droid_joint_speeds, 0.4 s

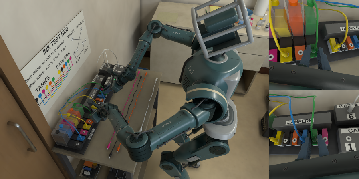R joints 101 7 -126 89 45 -50 101, 594 13 59, 72 13 -68, 18 -98 0, 19. L joints 89 52 -108 101 47 -36 54, 595 208 61, 68 -24 -69, -34 -94 0, 19. Torso joints 358. Base. Camera 142 836 986, 22 -67 -71, -96 -28 -3

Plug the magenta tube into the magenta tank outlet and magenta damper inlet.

[0.06, 0.06, 0.02, 0.12, 0.05, -0.02, -0.03, 0.83, 0.07, 0.04, -0.03, 0.05, 0.14, -0.03, -0.11, 0.83, 0.000, 0.000, 0.000, 0.000]
